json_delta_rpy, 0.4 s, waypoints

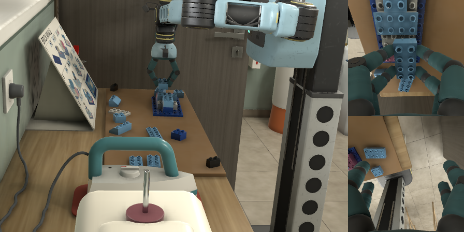R 377 -278 188, 0 0 -100, -28 -96 0, 105, tips 18 -60 132, 19 61 132, -19 61 132, -19 -61 132. L 401 -70 86, -1 0 -100, 100 -6 -1, 25, tips 19 19 130, 19 -22 131, -19 -21 131, -19 20 130. Base. Camera 583 1559 506, -13 -94 -31, -99 12 6

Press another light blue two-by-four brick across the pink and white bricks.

{"right": {"position": {"x": 0.1, "y": 0.0, "z": 0.0}, "rotation": {"roll": 0.0, "pitch": 0.2, "yaw": 0.4}, "grip": 0.63, "thumb": {"thumb_x": 0.2, "thumb_y": 17.9, "thumb_z": -5.3}, "index": {"index_x": 0.0, "index_y": -18.8, "index_z": -3.2}, "middle": {"middle_x": 0.0, "middle_y": -18.0, "middle_z": -2.8}, "ring": {"ring_x": 0.0, "ring_y": 18.0, "ring_z": -2.3}}, "left": {"position": {"x": 2.1, "y": 0.7, "z": -14.2}, "rotation": {"roll": 0.2, "pitch": 0.7, "yaw": -0.7}, "grip": 0.09, "thumb": {"thumb_x": -0.1, "thumb_y": -25.1, "thumb_z": -12.0}, "index": {"index_x": 0.0, "index_y": 38.6, "index_z": -22.5}, "middle": {"middle_x": 0.0, "middle_y": 38.7, "middle_z": -23.3}, "ring": {"ring_x": 0.0, "ring_y": -36.2, "ring_z": -21.2}}, "base": {"forward": 0.1, "left": -0.1, "turn_left": 0.0}}
